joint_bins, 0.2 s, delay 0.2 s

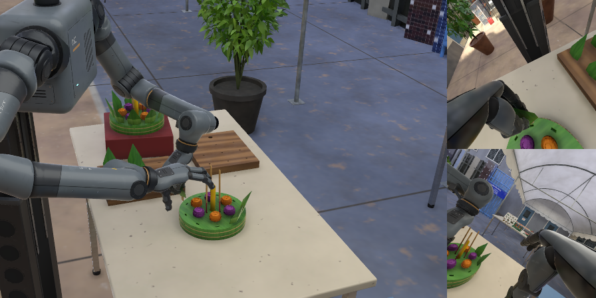R joints -15 72 -23 122 -136 3 -164, 417 -159 272, 37 34 -86, 76 42 50, 96, tips 17 -13 122, 29 106 123, 6 107 125, -18 107 121. L joints 14 27 -37 92 -131 92 77, 365 83 138, 22 20 -95, 74 61 30, 3, tips 16 -34 124, 24 -54 125, 6 -55 124, -14 -43 56. Torso joints 867. Base. Camera 547 -1357 1038, -3 88 -47, 100 5 3

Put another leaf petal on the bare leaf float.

128 128 128 128 128 128 128 255 128 128 128 128 128 128 128 128 128 128 128 128 132 113 138 114 115 115 173 0 128 128 128 128 128 128 128 128 128 128 128 128 128 128 128 128
